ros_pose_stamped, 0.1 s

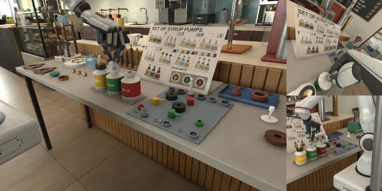R 581 4 165, 4 -2 -100, 45 -89 3, 0, tips 21 55 177, 34 75 178, 9 78 178, -14 61 80, -31 59 72. Base. Camera 19 -576 338, 73 55 -41, 59 -81 -4
pose: {position: {x: 0.5808, y: 0.0042, z: 0.1655}, orientation: {x: 0.972, y: 0.233, z: 0.016, w: 0.014}}
gripper: {position: 0.0000}
thumb: {thumb_x: 0.0208, thumb_y: 0.0552, thumb_z: 0.1765}
index: {index_x: 0.0339, index_y: 0.0752, index_z: 0.1782}
middle: {middle_x: 0.0089, middle_y: 0.0779, middle_z: 0.1778}
ring: {ring_x: -0.0142, ring_y: 0.0614, ring_z: 0.0796}
little: {little_x: -0.0310, little_y: 0.0590, little_z: 0.0720}
base: {forward: 0.0000, left: 0.0000, turn_left: 0.000}

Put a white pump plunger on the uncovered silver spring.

pose: {position: {x: 0.5798, y: 0.0036, z: 0.1598}, orientation: {x: 0.972, y: 0.233, z: 0.015, w: 0.014}}
gripper: {position: 0.0002}
thumb: {thumb_x: 0.0220, thumb_y: 0.0615, thumb_z: 0.1740}
index: {index_x: 0.0328, index_y: 0.0718, index_z: 0.1769}
middle: {middle_x: 0.0087, middle_y: 0.0744, middle_z: 0.1764}
ring: {ring_x: -0.0146, ring_y: 0.0611, ring_z: 0.0796}
little: {little_x: -0.0302, little_y: 0.0585, little_z: 0.0725}
